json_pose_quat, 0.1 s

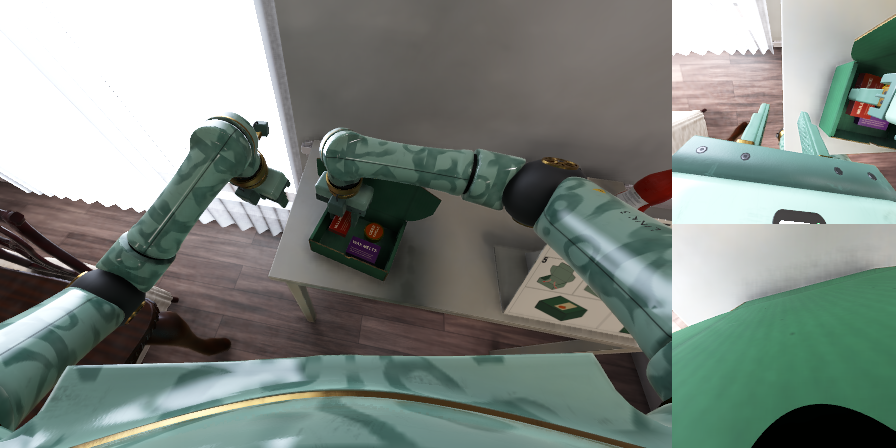R 468 -27 62, 1 -2 -100, -44 -90 1, 43. L 486 130 121, 24 -10 -97, -44 -90 -2, 41. Base. Camera 150 -1 584, 50 -1 -87, -2 -100 0
{"right": {"position": [0.468, -0.027, 0.062], "rotation": [0.008, 0.974, -0.226, 0.005], "gripper": 0.043}, "left": {"position": [0.486, 0.130, 0.121], "rotation": [0.022, 0.965, -0.225, 0.130], "gripper": 0.041}, "base": [0.000, 0.000, 0.000]}

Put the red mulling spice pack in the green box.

{"right": {"position": [0.469, -0.030, 0.039], "rotation": [0.005, 0.974, -0.225, 0.008], "gripper": 0.041}}
